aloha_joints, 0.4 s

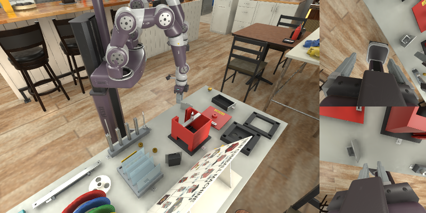R joints -14 24 53 89 -3 16 37, 378 -113 123, -1 -2 -100, -34 -94 2, 27. L joints -7 20 14 119 0 27 7, 386 151 259, 0 0 -100, 0 -100 0, 94. Torso joints 772. Base. Camera 338 -954 772, -8 76 -64, 100 8 -2
[-0.116, 0.357, 0.246, 2.074, -0.004, 0.464, 0.119, 1.00, -0.244, 0.411, 0.918, 1.553, -0.047, 0.277, 0.640, 0.29, 0.772, 0.000, 0.000, 0.000]

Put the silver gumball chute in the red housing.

[-0.116, 0.356, 0.246, 2.075, -0.001, 0.464, 0.117, 1.00, -0.326, 0.622, 0.830, 1.334, -0.003, 0.361, 0.734, 0.29, 0.772, 0.000, 0.000, 0.000]
